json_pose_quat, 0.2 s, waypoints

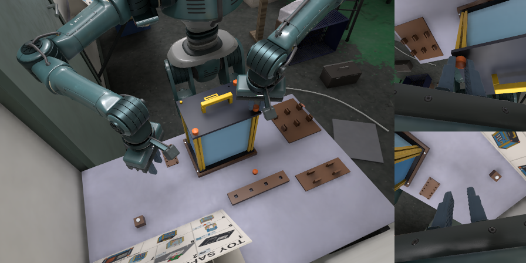R 470 -331 224, -1 0 -100, 78 -62 0, 24. L 429 -12 261, -23 14 -96, -50 -87 0, 17. Base. Camera 797 -276 768, -57 13 -81, 35 93 -10
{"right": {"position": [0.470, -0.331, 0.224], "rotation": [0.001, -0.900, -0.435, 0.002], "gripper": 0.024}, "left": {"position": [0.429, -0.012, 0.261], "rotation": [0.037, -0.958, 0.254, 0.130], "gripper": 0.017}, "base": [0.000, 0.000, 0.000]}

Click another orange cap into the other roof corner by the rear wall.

{"right": {"position": [0.471, -0.331, 0.224], "rotation": [0.002, -0.899, -0.438, 0.000]}, "left": {"position": [0.429, -0.012, 0.251], "rotation": [0.035, -0.959, 0.252, 0.126], "gripper": 0.000}}
